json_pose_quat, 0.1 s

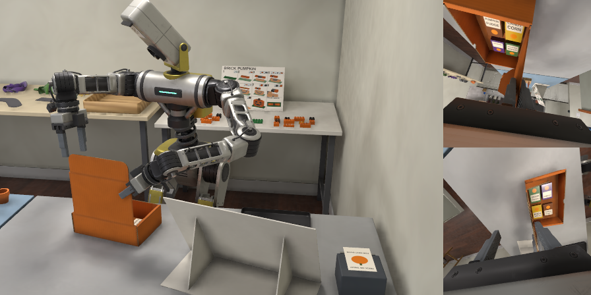R 573 -74 325, 12 14 -98, -99 -1 -12, 72. L 534 71 187, 2 -78 -62, 100 2 0, 7. Base. Camera 1627 872 853, -86 -37 -36, -39 92 0
{"right": {"position": [0.573, -0.074, 0.325], "rotation": [0.092, -0.710, 0.698, 0.005], "gripper": 0.072}, "left": {"position": [0.534, 0.071, 0.187], "rotation": [0.312, 0.632, 0.641, -0.304], "gripper": 0.007}, "base": [0.000, 0.000, 0.000]}

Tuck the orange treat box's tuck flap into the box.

{"right": {"position": [0.588, -0.029, 0.318], "rotation": [0.054, -0.710, 0.701, -0.049], "gripper": 0.076}, "left": {"position": [0.534, 0.071, 0.186], "rotation": [0.313, 0.631, 0.641, -0.304], "gripper": 0.000}}
